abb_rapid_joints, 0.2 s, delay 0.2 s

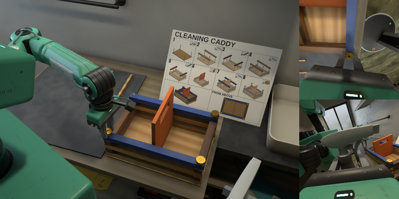R joints 72 106 -77 127 2 76 -87, 310 -321 313, -12 99 -1, 98 12 -17, 51. L joints 88 39 -85 133 -89 94 -165, 393 120 129, 0 1 -100, -98 -19 -1, 26. Torso joints 565. Base. Camera 25 -390 818, 56 49 -67, 65 -76 -2
T_ROB_R: MoveAbsJ [71.9,106.3,-77.1,126.9,2.5,75.8,-87.2], vmax, fine, tool0;
T_ROB_R: g_MoveTo 50.9;
T_ROB_L: MoveAbsJ [88.0,39.3,-85.4,132.8,-89.2,94.3,-165.4], vmax, fine, tool0;
T_ROB_L: g_MoveTo 26.1;
Set_torso [564.6];
Set_base [0.0,0.0,0.0];

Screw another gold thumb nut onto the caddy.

T_ROB_R: MoveAbsJ [71.9,106.4,-77.0,126.9,2.5,75.8,-86.9], vmax, fine, tool0;
T_ROB_R: g_MoveTo 46.1;
T_ROB_L: MoveAbsJ [88.0,39.3,-85.4,132.8,-89.1,94.3,-165.4], vmax, fine, tool0;
T_ROB_L: g_MoveTo 0.2;
